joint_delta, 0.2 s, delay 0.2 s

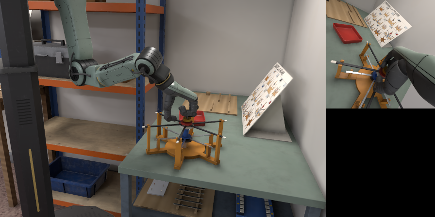R joints 67 5 105 34 -89 -55, 375 -371 114, 4 -1 -100, 99 -11 4, 19, tips 22 30 129, 23 83 130, 8 53 89, -14 48 79. Torso joints 781. Base. Camera -129 -1138 470, 46 83 -32, 88 -48 3

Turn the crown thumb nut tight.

R515541449517482455499t500500499i499500500m500500499r500500499 B500500500
